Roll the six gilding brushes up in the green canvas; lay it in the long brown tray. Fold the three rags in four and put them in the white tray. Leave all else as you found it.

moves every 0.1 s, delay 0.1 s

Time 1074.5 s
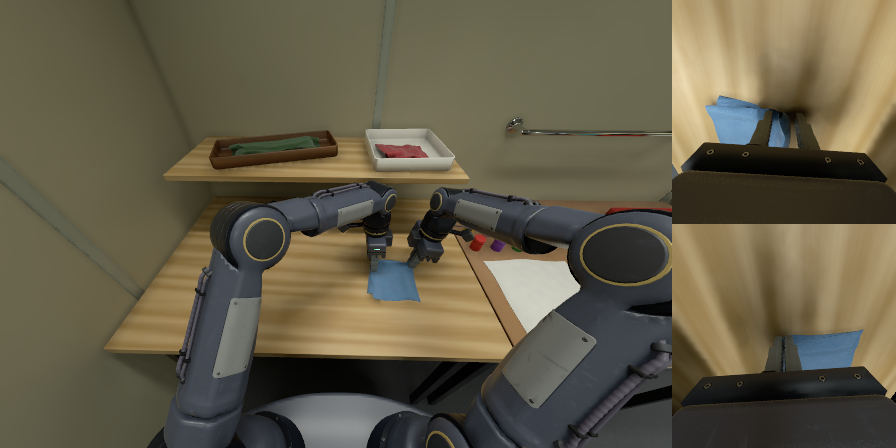C542 R556636354483599501495500400003e577544284 L528637355505599491506509599032e468559309 E500542

hold
L500500499500500500497
L500500498
L500500496
L499500495500500500497
L499500494
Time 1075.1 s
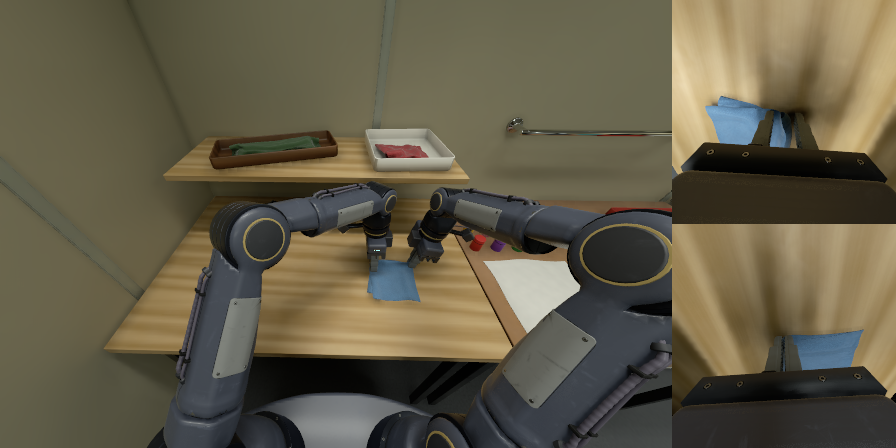C542 R556636354483599501495500400003e577544284 L528637354505599491506508599026e468558309 E500542

L499500495500500500497
L500500495
L500500495500500500497
hold
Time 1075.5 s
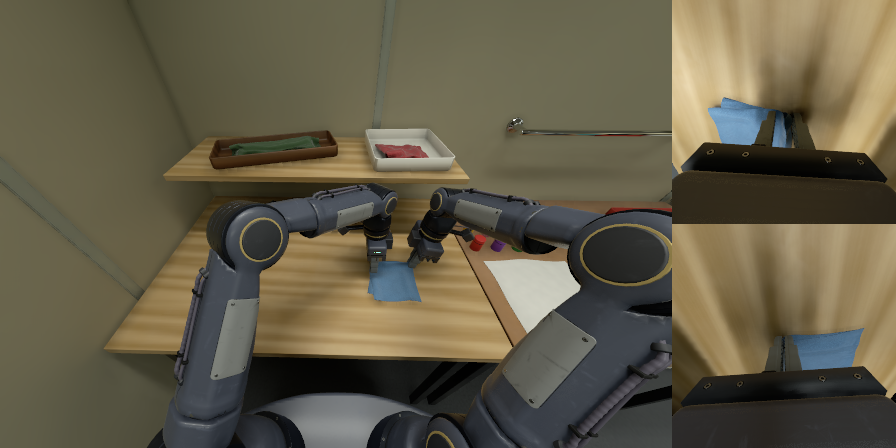C542 R556636354483599501495500400003e577544284 L528637353505600492506508599021e468558308 E500542

L499500498500500499497
hold
L499500499500500500497
L499500499500500500492
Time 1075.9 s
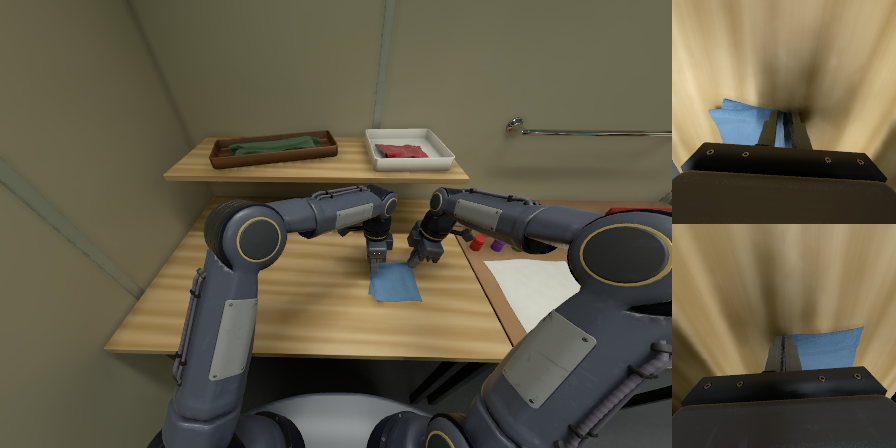C542 R556636354483599501495500400003e577544284 L528637352506599492506508599015e467557308 E500542

hold
L499500499500500500496
hold
L499500499500500500497
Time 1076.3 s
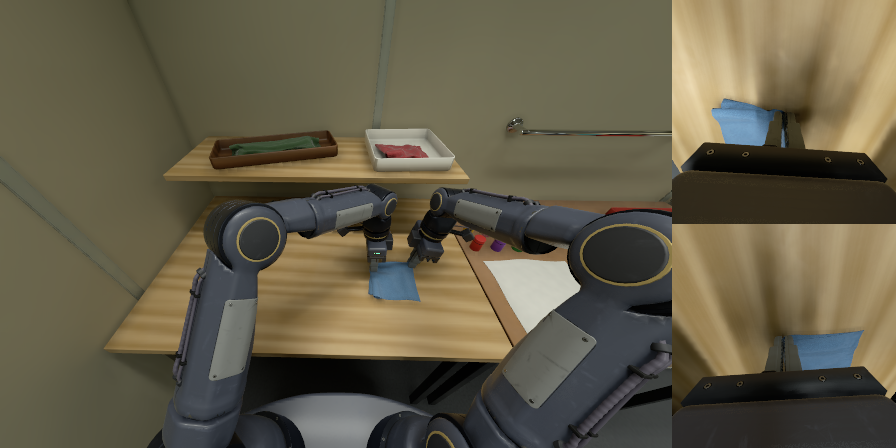C542 R556636354483599501495500400003e577544284 L528637352506599491506508599005e467557308 E500542

hold
L499500500
hold
R499498499500498498500 L499498499501498500500
R499495498500495496500 L499495499503495500500
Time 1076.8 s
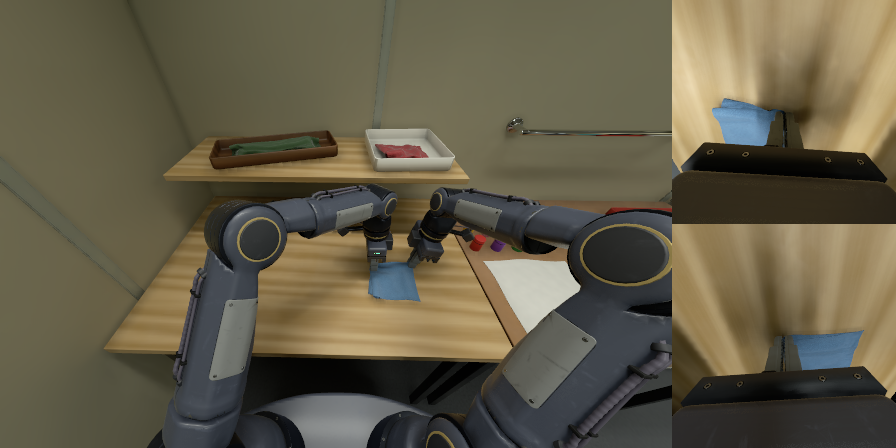C542 R556636354484599500496500400003e576544284 L528637352506599492505508600003e467557308 E500542

R499490497501491493500 L500489498505492499500
R499485495501489492500 L500484496506491499500
R500480491501493495500 L500479493506493499500
R501475488501499498500 L500475490504497500500
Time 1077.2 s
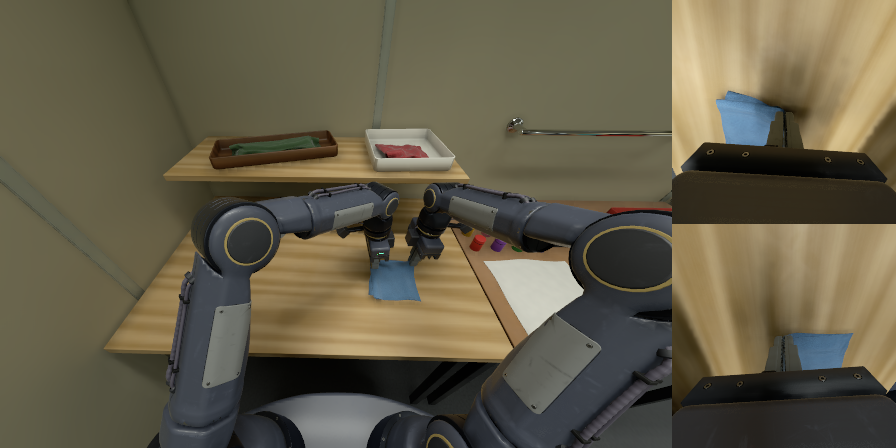C542 R556630352493600500508501400003e575543281 L528631351507600500494500600003e466552302 E500542

R501471485502502500500 L501470487503500500500
R501468484502502500500 L502467485502502500500
R503467486503502500500 L502466487503502500500
R504467489504502500500 L504466490504502500500
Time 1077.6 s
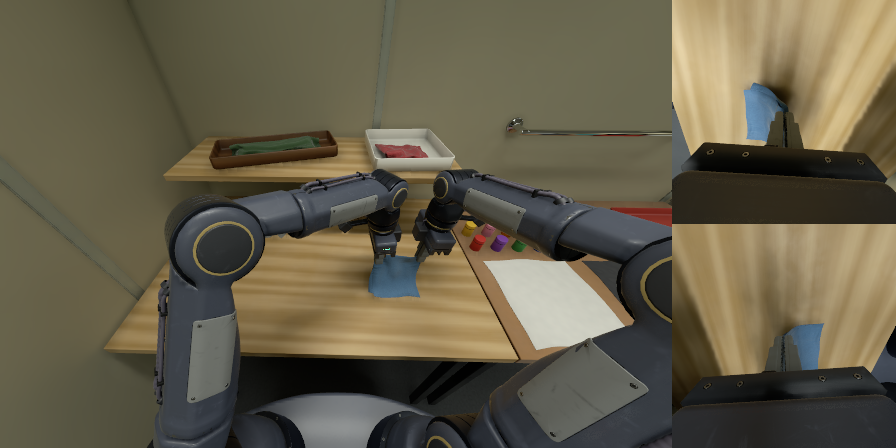C542 R557617346493600504505504400003e576540270 L529618345507600504495496600003e463547296 E500542

R506468492505502500500 L506467493505502500500
R508471494505502500500 L508470495505502501500
R509475495504501500500 L508473496505502500500
R507480496503501500500 L507479497504501500500
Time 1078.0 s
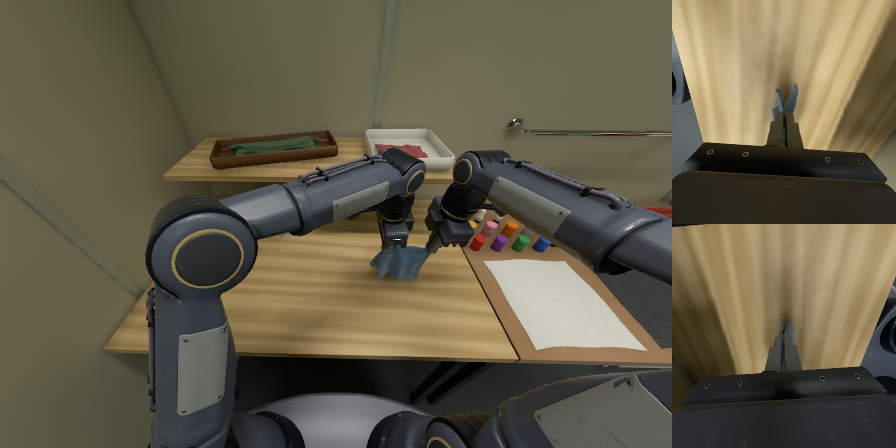C542 R560605344493599511503511401003e578538260 L532605343507599511498489599003e464545291 E500542

R504487498502501500500 L505486499503501500500
R503491499502501500500 L503491500
L501495499501500500500
R500498499
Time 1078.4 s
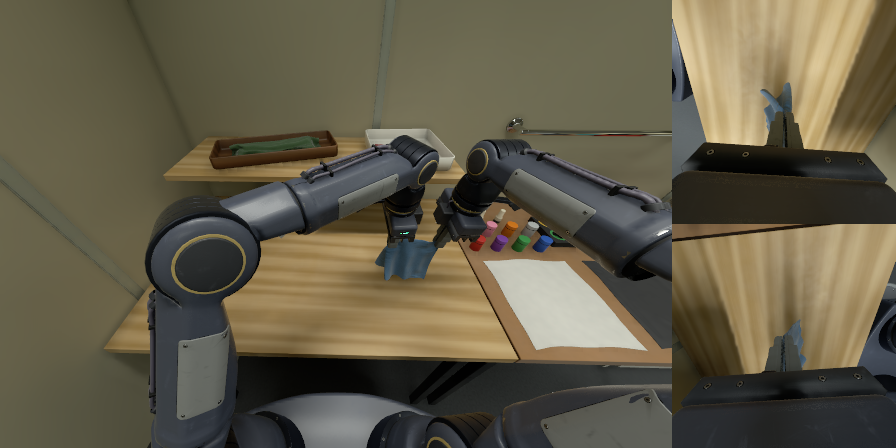C542 R562601343493599514501514401003e578538258 L534601343507599514499486599003e466544290 E500542

hold
hold
hold
hold
